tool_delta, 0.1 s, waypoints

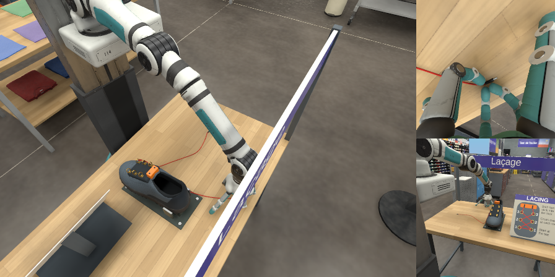R 111 846 367, 0 100 0, 80 0 -60, 13, tips 0 -15 132, 113 -36 129, 9 12 132, -8 11 133, -113 -37 129. Base. Camera 849, 0 80 61, 100 0 0

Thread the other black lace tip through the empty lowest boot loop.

R500500500500500501487t500509501i499500501m495493500r506492501l500500500
